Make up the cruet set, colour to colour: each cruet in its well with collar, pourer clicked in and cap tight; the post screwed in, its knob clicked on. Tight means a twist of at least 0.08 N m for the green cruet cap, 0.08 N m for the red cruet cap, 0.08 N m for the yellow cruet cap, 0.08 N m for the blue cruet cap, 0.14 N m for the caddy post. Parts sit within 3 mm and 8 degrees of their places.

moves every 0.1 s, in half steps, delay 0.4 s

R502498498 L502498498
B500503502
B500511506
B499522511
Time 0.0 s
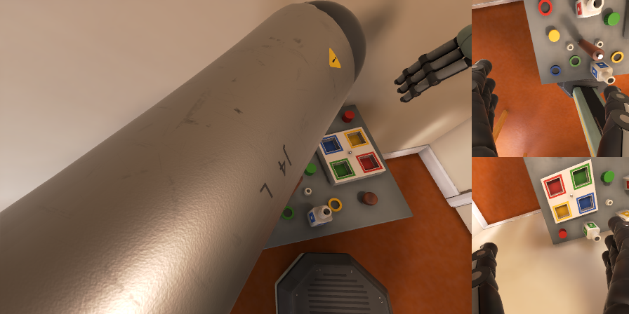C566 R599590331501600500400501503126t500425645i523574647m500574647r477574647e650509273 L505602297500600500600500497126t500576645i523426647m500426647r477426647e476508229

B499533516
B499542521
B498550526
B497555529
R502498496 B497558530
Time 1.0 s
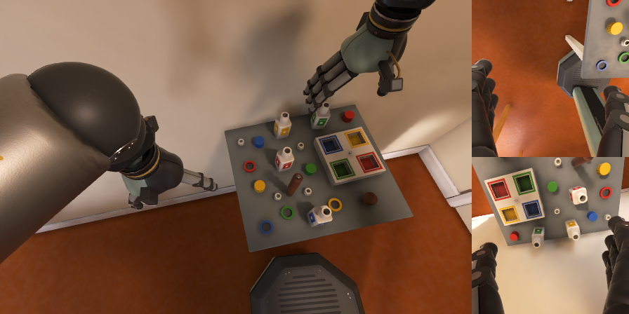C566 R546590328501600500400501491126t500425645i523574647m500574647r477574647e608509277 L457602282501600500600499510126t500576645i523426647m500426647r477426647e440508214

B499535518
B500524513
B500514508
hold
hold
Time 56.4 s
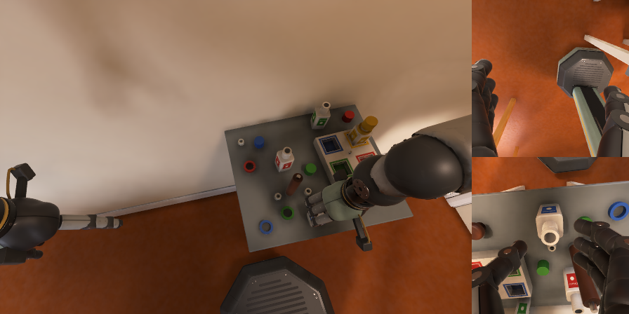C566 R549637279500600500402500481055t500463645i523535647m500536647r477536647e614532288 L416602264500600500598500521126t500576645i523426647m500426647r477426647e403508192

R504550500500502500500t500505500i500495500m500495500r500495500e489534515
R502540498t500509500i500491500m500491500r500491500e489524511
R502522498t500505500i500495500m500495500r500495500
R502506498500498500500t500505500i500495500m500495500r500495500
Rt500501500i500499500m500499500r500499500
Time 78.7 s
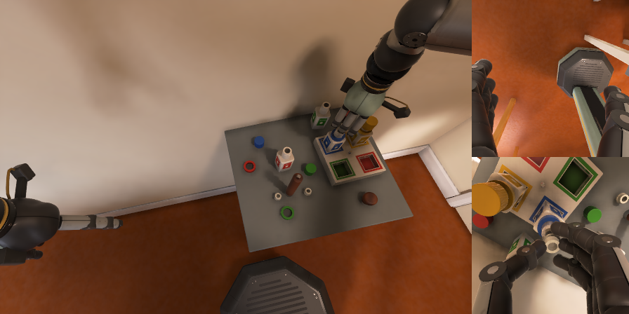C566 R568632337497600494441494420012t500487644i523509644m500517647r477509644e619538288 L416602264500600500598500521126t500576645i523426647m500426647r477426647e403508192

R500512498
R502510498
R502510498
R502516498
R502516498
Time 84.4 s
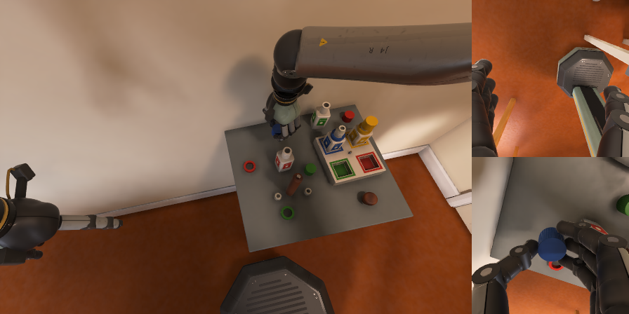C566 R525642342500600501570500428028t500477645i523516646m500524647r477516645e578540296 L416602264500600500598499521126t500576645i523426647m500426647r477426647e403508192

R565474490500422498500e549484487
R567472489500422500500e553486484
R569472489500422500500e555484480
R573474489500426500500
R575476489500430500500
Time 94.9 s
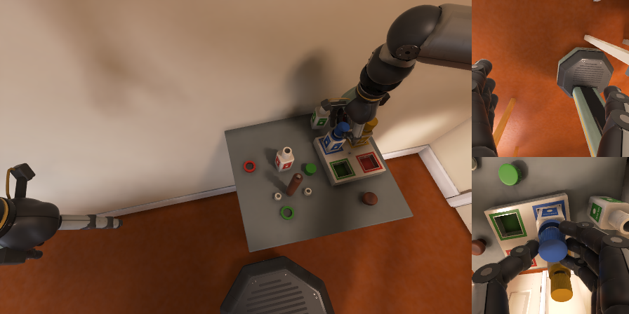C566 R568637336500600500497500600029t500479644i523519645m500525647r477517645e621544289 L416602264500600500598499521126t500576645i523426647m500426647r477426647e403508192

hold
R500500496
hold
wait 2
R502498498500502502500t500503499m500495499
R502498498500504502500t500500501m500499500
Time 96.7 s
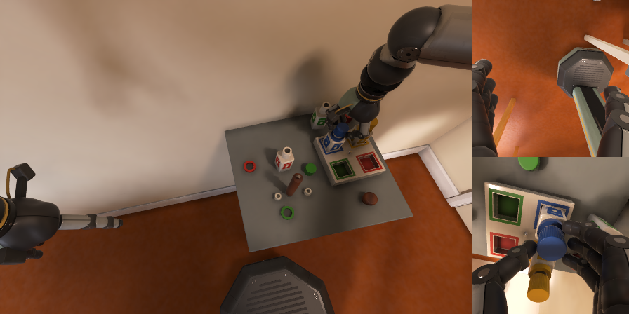C566 R568637336500600500440500580037t500474644i523523645m500529647r477522646e620541289 L416602264500600500598500521126t500576645i523426647m500426647r477426647e403508192

R502498500502390500500e496496500
R502500500500392500500e496506504
R500500500500392500500
R500500500500390500500e494500502
R500498498502392500500e496508504
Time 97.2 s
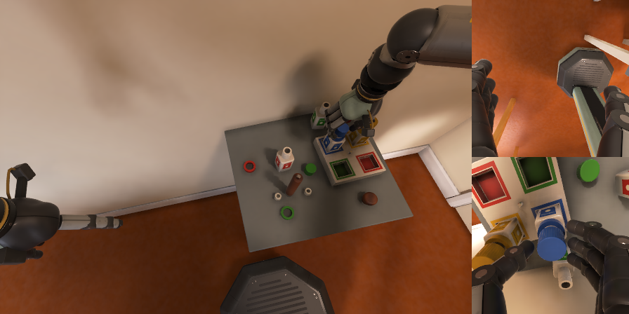C566 R568637336500600500401500489040t500471645i523528646m500529647r477528646e618536288 L416602264500600500598499521126t500576645i523426647m500426647r477426647e403508192

R500498498502390500500
R500498498502392500500e498504502
R500498498502390500500
R502500498500398498500t500502500i500499500m500497499r500499500e492498503
R500498498500434500500t500505500i500496500m500494499r500495500
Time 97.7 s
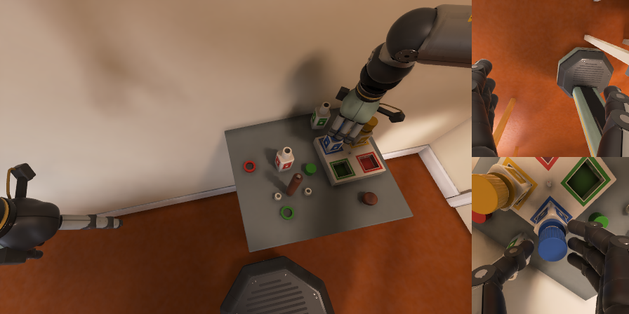C566 R568637337500600500458500409040t500471645i523528646m500529647r477528646e618537288 L416602264500600500598499521126t500576645i523426647m500426647r477426647e403508192

R500498498500476500500i500492500r500492500
R502498498500494500500t500505500i500494500m500495500r500495500
R500498498500498500500t500505500m500495500r500495500
R500498498502498500500t500500501i500496500m500501500r500496500
R500498498502496500500t500502499i500499500m500499499r500499500
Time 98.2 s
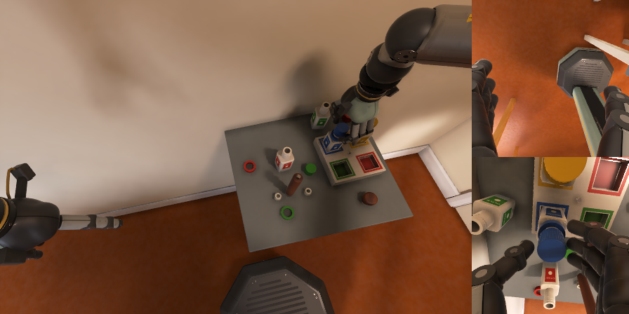C566 R567637337500600500544500410037t500472645i523527646m500527647r477527646e617536288 L416602264500600500598500521126t500576645i523426647m500426647r477426647e403508192

Rt500506498i500498500m500496499r500498500
R502500498t500511496i500497499m500494498r500497499
Rm500493499
Rt500510497i500496499m500491498r500496499
Rt500508498
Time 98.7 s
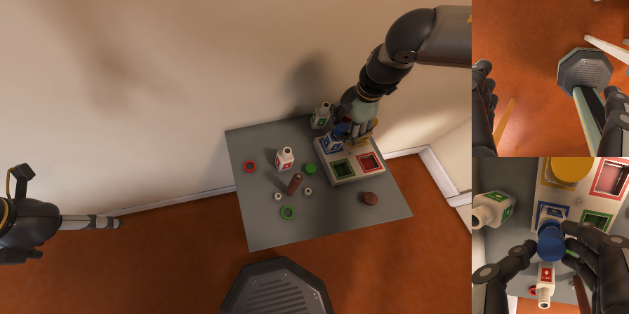C566 R567637336500600500547500412031t500475645i523520646m500525647r477520646e617536288 L416602264500600500598500521126t500576645i523426647m500426647r477426647e403508192

hold
R502498498500508500500m500489498
R502498498500542500500i500499500r500499500
R502500500500580502500
R504500500500598502500
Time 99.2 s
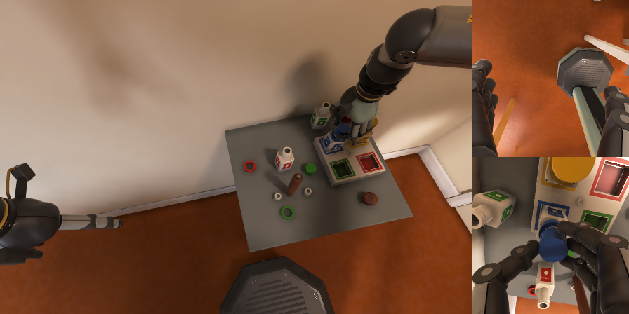C566 R567637336500600500548500412028t500480644i523516645m500525647r477516645e617536288 L416602264500600500598500521126t500576645i523426647m500426647r477426647e403508192

R504500498498602500500t500508498i500499500m500488497r500499500
R502500498498602500500
R502500498500600500500e502514504
R502500496500602500500
R502500496500602500500e496502502
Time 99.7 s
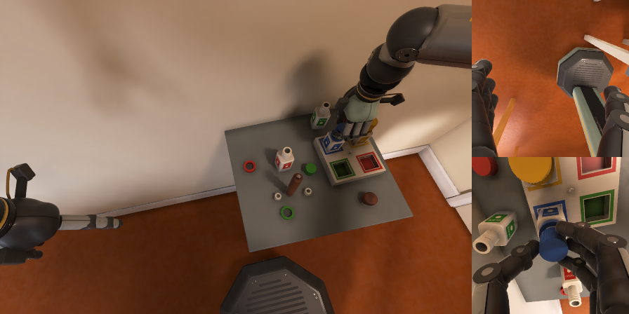C566 R568637337500600500500500400028t500479644i523515645m500525647r477515645e619539289 L416602264500600500598499521126t500576645i523426647m500426647r477426647e403508192

R502500498500602500500e496496500
R502500498500600500500
R502500496500602500500e496500502
R502500496500602502500e496496500
R500498498500602502500
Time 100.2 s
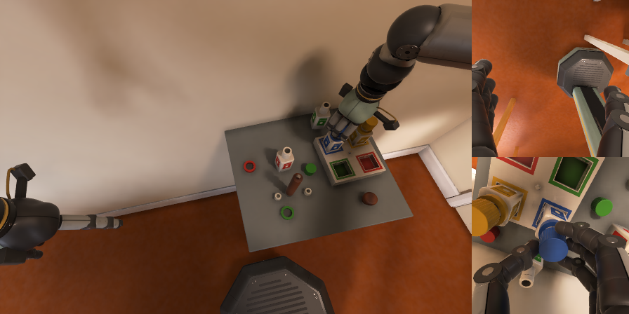C566 R568637336500600500419500442028t500479645i523514645m500525647r477514645e620543289 L416602264500600500598499521126t500576645i523426647m500426647r477426647e403508192

R500500498498596500500e494500502
R500500498498576500500
R500498498500552500500e496500502
R502500498500542500500
R502500498500540500500
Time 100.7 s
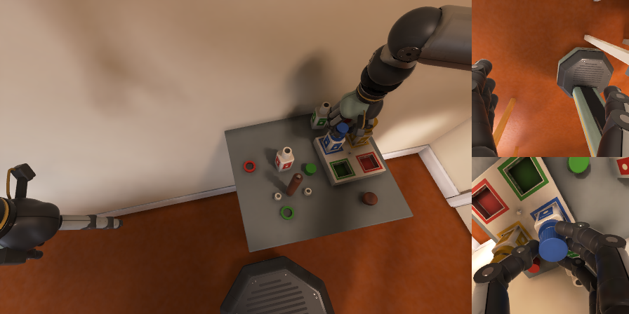C566 R568637336500600500403500523028t500479645i523514645m500525647r477514645e621543289 L416602264500600500598499521126t500576645i523426647m500426647r477426647e403508192

R502500498500538500500
R500500498500538500500e496502502
R500500498500540500500e492488501
R502500498500540500500
R502500498500538500500e498498500
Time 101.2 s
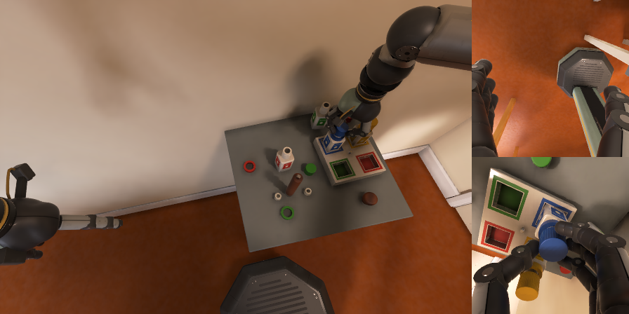C566 R568637336500600500436500577028t500480645i523514645m500525647r477514645e621543289 L416602264500600500598499521126t500576645i523426647m500426647r477426647e403508192

R502500498500538500500
R502500500500528500500
R502500500500520500500m500487497
R502498498500500500500
hold
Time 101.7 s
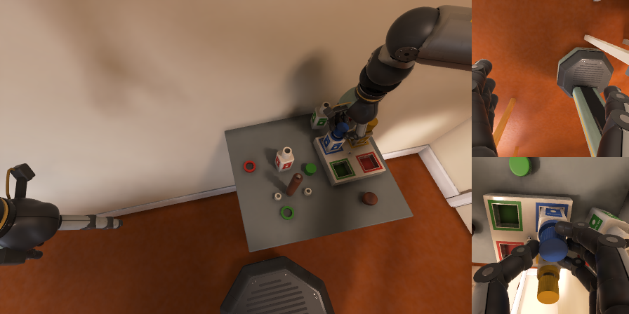C566 R568637336500600500467500595028t500479645i523514645m500525647r477514645e620542289 L416602264500600500598499521126t500576645i523426647m500426647r477426647e403508192

hold
hold
hold
hold
R502500498500506500500
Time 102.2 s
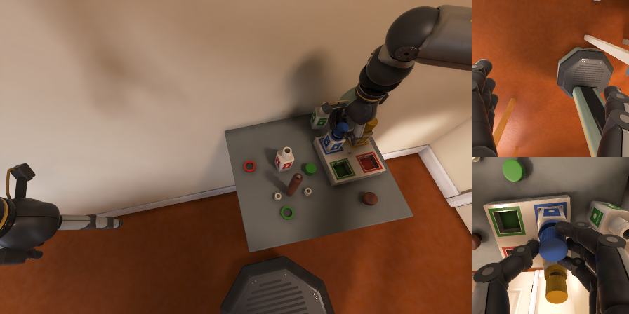C566 R568637336500600500478500598028t500479645i523514645m500525647r477514645e620543289 L416602264500600500598499521126t500576645i523426647m500426647r477426647e403508192

R502500498500510500500
R502500498500512500500
R502500500500514500500
R502500500500514500500
R502498498500496500500
R502498498500490500500
hold
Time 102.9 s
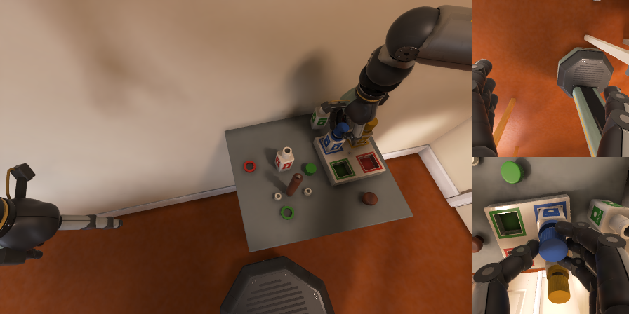C566 R568637336500600500483500599028t500479645i523514645m500525647r477514645e620543289 L416602264500600500598499521126t500576645i523426647m500426647r477426647e403508192

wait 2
Rt500504499m500492498
Rt500501500m500499500
Rt500499500i500501500m500501500r500501500
R502500498
Rt500499500i500502500m500501500r500502500
R502496500t500499500i500502500m500501500r500502500
R500472506500492500500t500495500i500505500m500504500r500505500e490480499
R497452514500480500500t500491500i500511501m500506500r500512501e478456495
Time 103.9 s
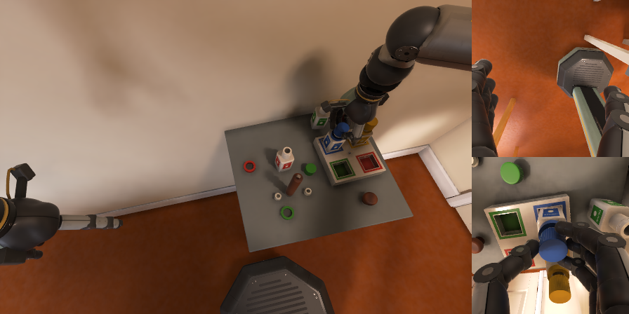C566 R568637336500600500484500599031t500478645i523515645m500527648r477514645e620543289 L416602264500600500598499521126t500576645i523426647m500426647r477426647e403508192

R492458529502456498500t500491499i500511501m500505499e462458503
R491478541504432496500t500499500i500504501m500498499r500505501e451474511
R491494545504422494500t500499500i500504501m500499500r500504501e451484513
R493500543506420494500t500497500i500506500m500503499r500506500e455488511
R493506541508420495500t500492500i500510500m500508500r500509500
R495510538508420497500t500492500i500509500r500509500e477512512
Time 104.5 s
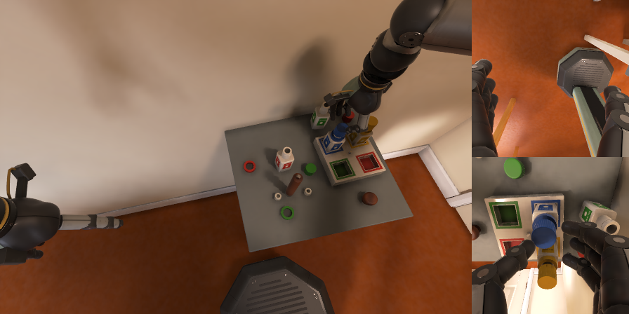C566 R567630339501600500467500594043t500471645i523524646m500532647r477524646e617537289 L416602264500600500598500521126t500576645i523426647m500426647r477426647e403508192

R495514540506420498500m500504500e479524515
R493520543504424498500m500501500e477532518
R493526539502440500500m500499500
R496528528502458500500
R499518514502478500500
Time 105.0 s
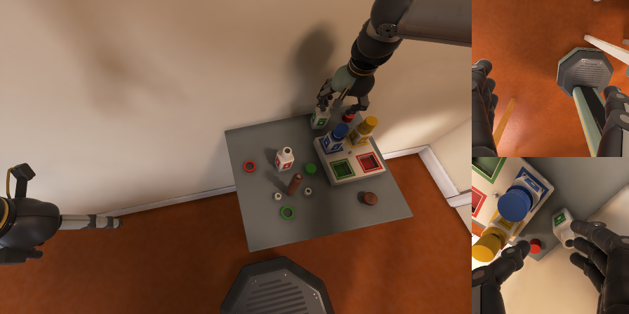C566 R564631352503600506412500547053t500466645i523533646m500536647r477533647e607535292 L415602264500600500598499521126t500576645i523426647m500426647r477426647e403508192

hold
hold
R502496498
R500502500e496512504
R500520502e497528508
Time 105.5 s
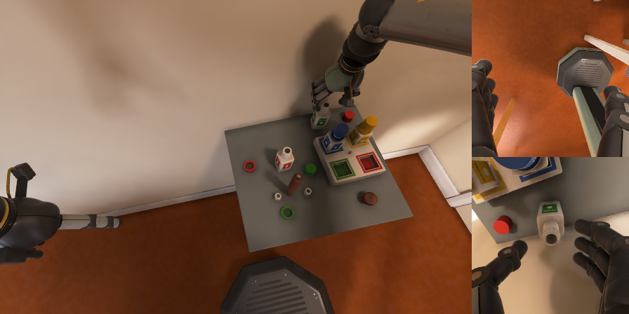C566 R563638361500600508400500501056t500463645i523536646m500537647r477536647e602540295 L416602264500600500598499521126t500576645i523426647m500426647r477426647e403508192

R500542504e493544513
R500554504
R500556502t500502500i500498500m500498500r500498500
R502548500t500505500i500495500m500495500r500495500
R502538498t500509500i500492500m500491500r500491500
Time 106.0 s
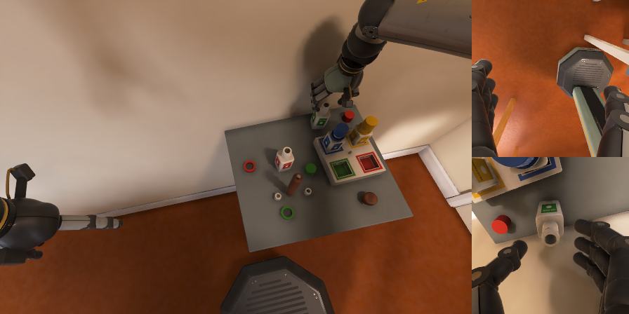C566 R563639361500600509400500501056t500463645i523536646m500537647r477536647e602543295 L416602264500600500598499521126t500576645i523426647m500426647r477426647e403508192

R502522498t500505500i500495500m500494500r500495500
R502508498500498500500t500505500i500495500m500495500r500495500
Rt500502500i500499500m500499500r500499500
R500498498500502502500t500504499i500498499m500498499r500498499
R500498498500500502500t500507498i500498499m500496499r500497499
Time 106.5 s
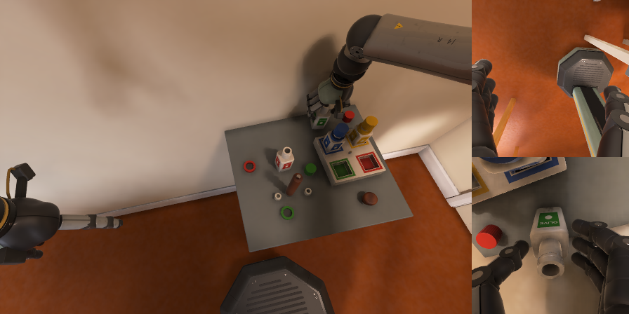C566 R562653362500600508400500501049t500466645i523532647m500533647r477532647e601552298 L416602264500600500598500521126t500576645i523426647m500426647r477426647e403508192

Rt500509498i500497499m500495499r500496499
hold
R502496498500502500500i500496500m500493499r500497500
Rr500497500
R502494498502498500500m500492499
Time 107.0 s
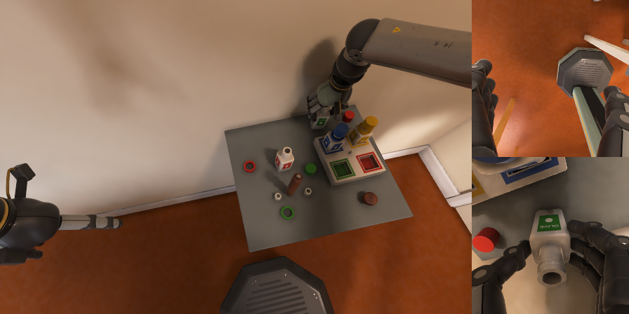C566 R562654362499600508400499500041t500470645i523527646m500529647r477527646e601553298 L416602264500600500598499521126t500576645i523426647m500426647r477426647e403508192

R502472496t500508498
R502444498
R500416498
R497402492
R478410473e495448488
